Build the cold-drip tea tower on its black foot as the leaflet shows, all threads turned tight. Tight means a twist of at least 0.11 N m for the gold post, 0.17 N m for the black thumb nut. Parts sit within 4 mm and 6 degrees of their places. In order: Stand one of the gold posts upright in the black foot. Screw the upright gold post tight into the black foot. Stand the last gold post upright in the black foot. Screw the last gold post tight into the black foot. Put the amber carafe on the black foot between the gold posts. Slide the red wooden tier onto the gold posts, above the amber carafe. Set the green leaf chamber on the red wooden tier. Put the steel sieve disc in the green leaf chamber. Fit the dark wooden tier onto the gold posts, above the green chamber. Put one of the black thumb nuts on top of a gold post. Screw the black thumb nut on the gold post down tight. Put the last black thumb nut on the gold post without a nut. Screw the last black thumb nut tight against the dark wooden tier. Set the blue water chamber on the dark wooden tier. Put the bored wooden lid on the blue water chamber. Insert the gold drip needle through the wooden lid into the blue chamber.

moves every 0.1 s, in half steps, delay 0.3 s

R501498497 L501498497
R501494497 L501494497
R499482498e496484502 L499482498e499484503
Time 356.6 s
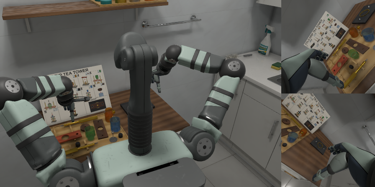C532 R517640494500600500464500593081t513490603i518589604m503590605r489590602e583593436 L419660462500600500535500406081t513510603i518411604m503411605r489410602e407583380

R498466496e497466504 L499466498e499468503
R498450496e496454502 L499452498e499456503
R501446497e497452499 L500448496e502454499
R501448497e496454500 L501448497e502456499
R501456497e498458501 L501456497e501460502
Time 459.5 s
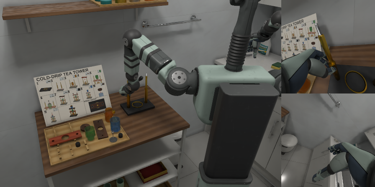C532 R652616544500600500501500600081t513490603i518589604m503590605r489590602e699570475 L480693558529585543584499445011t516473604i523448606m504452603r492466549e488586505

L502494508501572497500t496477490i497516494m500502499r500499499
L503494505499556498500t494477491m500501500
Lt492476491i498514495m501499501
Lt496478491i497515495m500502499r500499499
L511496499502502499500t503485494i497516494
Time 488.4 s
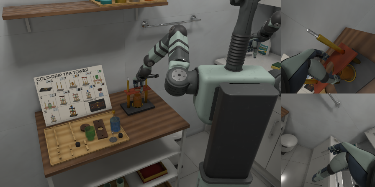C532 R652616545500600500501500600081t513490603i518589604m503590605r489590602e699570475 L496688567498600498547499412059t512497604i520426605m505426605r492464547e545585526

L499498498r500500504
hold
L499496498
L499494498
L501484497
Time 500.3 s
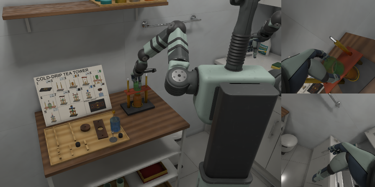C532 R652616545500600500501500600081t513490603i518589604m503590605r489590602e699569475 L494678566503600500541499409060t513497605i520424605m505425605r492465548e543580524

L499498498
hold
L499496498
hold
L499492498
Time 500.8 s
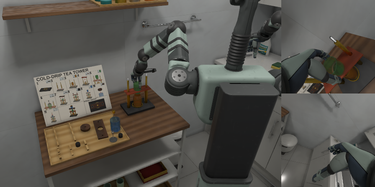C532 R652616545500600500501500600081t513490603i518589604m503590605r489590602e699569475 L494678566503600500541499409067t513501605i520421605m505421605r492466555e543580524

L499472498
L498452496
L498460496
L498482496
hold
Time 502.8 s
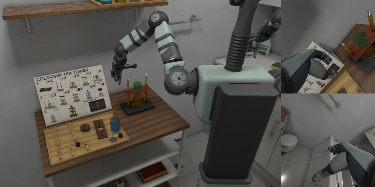C532 R652616545500600500501500600081t513490603i518589604m503590605r489590602e699570475 L464665539503600501544499410028t513481605i520441605m505441605r492466555e515568510

L490566386499474503500t500502501i500500501m500499501r500500501
L499560382499472503500i500499500
L508554377499472503500
L515546378499474503500m500499500
L521542385498476501500
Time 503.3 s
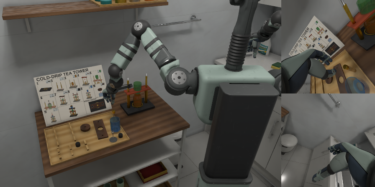C532 R652616545500600500501500600081t513490603i518589604m503590605r489590602e699569475 L459684510501600500564500423024t513479604i520442605m505442605r492466555e496577506

L523540403500480500500
L516540443500488500500
L507538479
L503524496
hold
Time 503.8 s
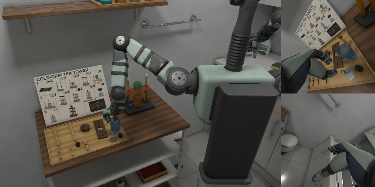C532 R652616544500600500501500600081t513490603i518589604m503590605r489590602e699569475 L463695485500600500577500436026t513480605i520441605m505441605r492466556e477588491

hold
hold
hold
hold
hold
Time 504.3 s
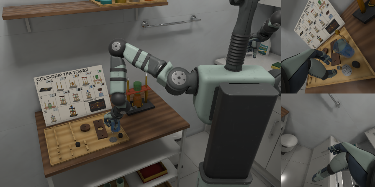C532 R652616545500600500501500600081t513490603i518589604m503590605r489590602e699569475 L464698485500600500577500436026t513480605i520441605m505441605r492466556e475591489

hold
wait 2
L503524496502498499500
L503548496504498498500
L501552497
L499540498
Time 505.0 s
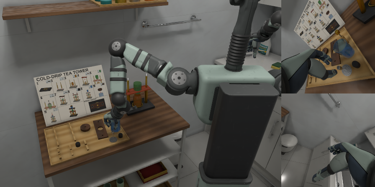C532 R652616545500600500501500600081t513490603i518589604m503590605r489590602e699569475 L464700485501600500577500437026t513480605i520441605m505441605r492466556e474592489

L502522499
hold
hold
hold
L501498497t500497500i500501500m500502500
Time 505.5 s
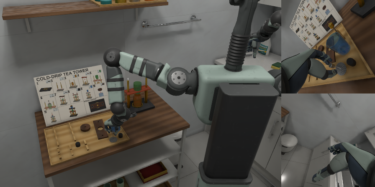C532 R651616545500600500501500600081t513490603i518589604m503590605r489590602e699569475 L464709486501600501578500437026t513480605i520441605m505441605r492466556e470599484

Lt500494500i500504500m500505500
Lt500494500m500505500
Lt500495500i500504500m500505500
Lt500495500i500504500m500506500
Lt500495500i500504500m500505500
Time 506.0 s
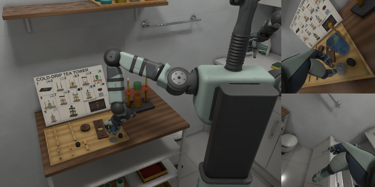C532 R652616545500600500501500600081t513490603i518589604m503590605r489590602e699569475 L464709485501600501578500437020t513476605i520444605m505444606r492466556e470599484

Lt500495500i500504500m500506500
Lt500498499i500505500
Lt500497499i500501500m500502499
Lt500490497i499503499m500503498r500500499
Lt501483494i498505497m500506496r500500497
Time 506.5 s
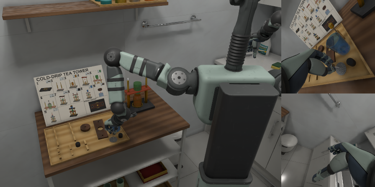C532 R652616545500600500501500600081t513490603i518589604m503590605r489590602e699569475 L464709485501600501578500437009t513471605i520449605m505451606r492466556e470599484

Lt502481493i498507497m500508496
L501496497t502483493i499508497
L501482497t501484494i499509497r500500498
L497466499r500500498
L474454511500506500500r500500498
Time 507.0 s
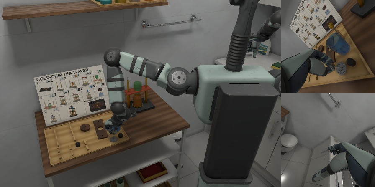C532 R652616545500600500501500600081t513490603i518589604m503590605r489590602e699569475 L464709485501600501578500437006t513468604i520449605m505452605r492466553e470599484

L445448525500510500500
L424446549500516500500r500500498
L419446571500520500500
L436444592500520500500
L459438605500520500500r500499498
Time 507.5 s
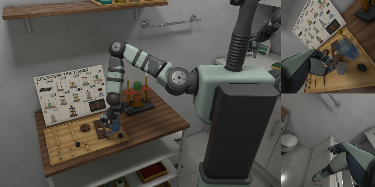C532 R652616545500600500501500600081t513490603i518589604m503590605r489590602e699569475 L454698491501600501573500432005t513468604i521449605m506452605r492466550e478589493

L488436611501520502500
L508434615501522502500
L526436610499522503500
L536440609498520501500r499499499
L547442608500520500500
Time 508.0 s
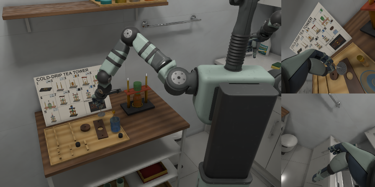C532 R651616545500600500501500600081t513490603i518589604m503590605r489590602e699569475 L444682517501600501559500420005t513468604i521449605m506452605r492465548e492579504

L555446607500520500500
L561448606501522502500
L564452607501522502500
L567456603502522499500
L570460601502520499500
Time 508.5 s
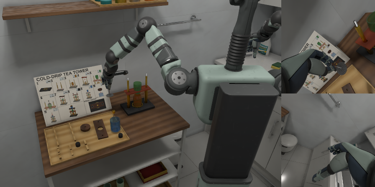C532 R652616545500600500501500600081t513490603i518589604m503590605r489590602e699569475 L455669543500600500545500411005t513468604i521449605m506452605r491464547e507572510

L574464599500520500500
L579468599500520500500
L581476596
L579486579
L566498521
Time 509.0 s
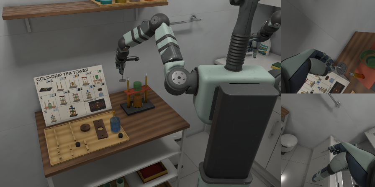C532 R652616545500600500501500600081t513490603i518589604m503590605r489590602e699569475 L472658570500600500528500404005t513468604i521449605m506452605r491464547e522570515

L547506461
L536510429
L532512426
L528510439500502500500
L522508458
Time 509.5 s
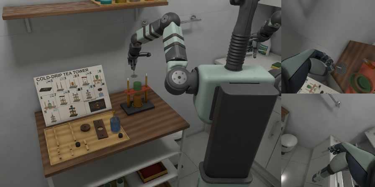C532 R652616545500600500501500600081t513490603i518589604m503590605r489590602e699569475 L490657575500600500525500403005t513468604i521449605m506452605r491464547e536568515

L511504477e515500499
Le508504503
hold
hold
hold
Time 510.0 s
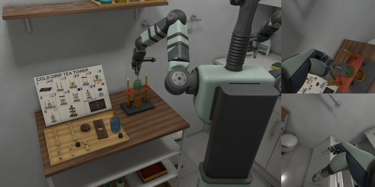C532 R652616545500600500501500600081t513490603i518589604m503590605r489590602e699569475 L495659566500600500524500403005t513468604i521449605m506452605r491464547e540565513

hold
L499500498
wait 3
L497506495506500504500
L496512493513500507500t502485494i498510496
L497514495
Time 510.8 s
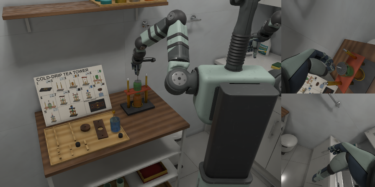C532 R652616545500600500501500600081t513490603i518589604m503590605r489590602e699570475 L495659566500600500524500403005t513468604i521449605m506452605r491464547e540565513

L501512497
L499512498
L499512498
L499516498
L501522497
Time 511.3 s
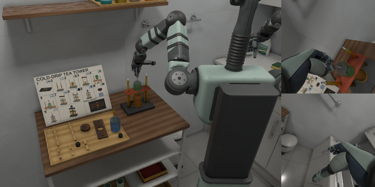C532 R652616545500600500501500600081t513490603i518589604m503590605r489590602e699570475 L494662565496600505524506403005t514468604i521449605m506453605r491464547e540567515

L499526498
L499526498
L499524498
L501524497
L501520497
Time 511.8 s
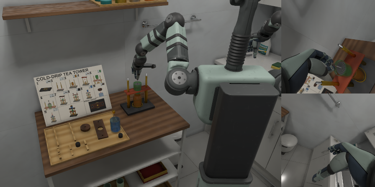C532 R652616545500600500501500600081t513490603i518589604m503590605r489590602e699570475 L494668565497600505524506403005t514468604i521449605m506453605r491464547e538570518

L499514498
hold
hold
hold
Lt500492498i499505499m500503499
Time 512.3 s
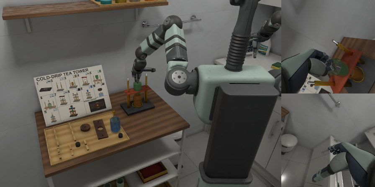C532 R652616545500600500501500600081t513490603i518589604m503590605r489590602e699570475 L494673566496600505524506403005t514468604i521449605m506453605r491464547e537573520

Lt499500500i500501500m500501500
Lt500501500i500499500m500499500
hold
Lt500500499i500499500m500499500
Lt500501500i500499500m500498500
